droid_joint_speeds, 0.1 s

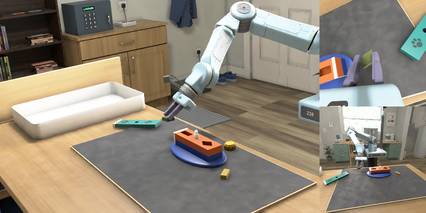R joints 62 67 59 100 50 -37 102, 684 -272 894, 78 -19 -60, -23 -97 0, 25. Torso joints 517. Camera 1510 968 1437, -51 -80 -33, -82 56 -8

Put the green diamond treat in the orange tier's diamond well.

[-0.44, -0.25, 0.04, 0.26, 0.60, -1.05, 0.98, 0.68, 0.001]
